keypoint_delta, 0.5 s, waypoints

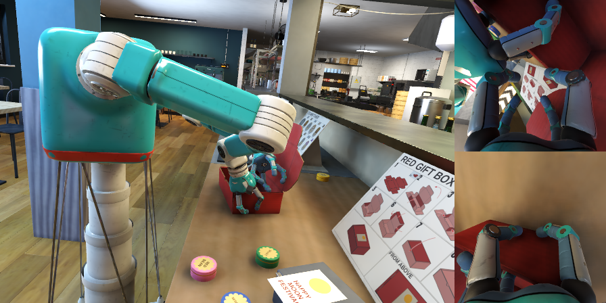R 111 398 825, 37 92 11, -81 26 53, 26, tips 0 -25 121, 22 0 119, 0 14 117, -9 0 119. L 169 302 825, 21 41 -89, -4 91 41, 59, tips 0 38 122, 29 0 121, 0 -34 123, -34 0 123. Base. Camera 1180, 3 26 97, 100 -10 0

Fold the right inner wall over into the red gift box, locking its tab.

R509468502532493471452515521t500488502i515500503m500537505r471500504 L473452573501512526487600542t500481494i475500486m500534482r533500482 B500500500
